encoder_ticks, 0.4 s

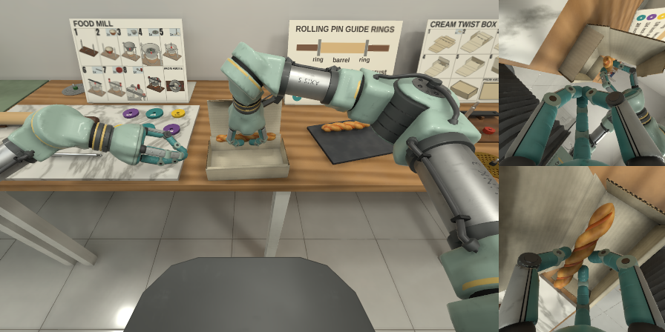R joints 94 12 -84 91 -144 111 39, 587 10 85, 36 2 -93, -93 -6 -36, 26, tips 0 -27 146, 14 11 143, -14 11 143. L joints 61 63 -56 110 -81 61 1, 509 174 97, 23 -83 -51, 90 -2 44, 0, tips 0 7 146, 5 -2 147, -5 -2 147. Torso joints 247. Base. Head 0 46. Camera 125 3 464, 68 0 -73, 0 -100 0
3115,2184,1092,3089,411,3313,2489,26,0,-27,146,14,11,143,-14,11,143,2739,2762,1413,3299,1129,2738,2061,0,0,7,146,5,-2,147,-5,-2,147,247,0,0,2048,2047,2570

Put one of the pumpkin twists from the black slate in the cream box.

3110,2180,1092,3083,409,3308,2490,12,0,-18,143,10,6,141,-10,6,141,2738,2762,1413,3299,1129,2737,2060,37,0,-17,130,-27,16,118,26,16,119,247,0,0,2048,2046,2569
